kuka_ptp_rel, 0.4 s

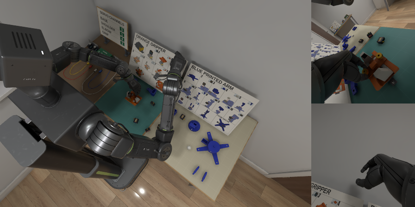R joints 19 27 -11 120 31 -38 31, 583 -146 391, 63 56 -54, 68 -7 73, 11, tips 13 23 104, 13 56 105, 6 36 62, -9 33 56, -18 34 49. L joints 58 35 -93 96 89 -43 -49, 407 27 78, 1 -1 -100, 15 99 -1, 3, tips 8 -29 105, 17 -51 106, 6 -38 60, -8 -34 54, -18 -34 49. Torso joints 843. Base. Camera 80 -445 1049, 32 29 -90, 61 -79 -4

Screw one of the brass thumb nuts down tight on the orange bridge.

R: GRIP(10.6)
L: GRIP(6.6)
L: SET_thumb({thumb_x -5.5, thumb_y 12.9, thumb_z 2.7})
L: SET_index({index_x 4.6, index_y -12.1, index_z 3.4})
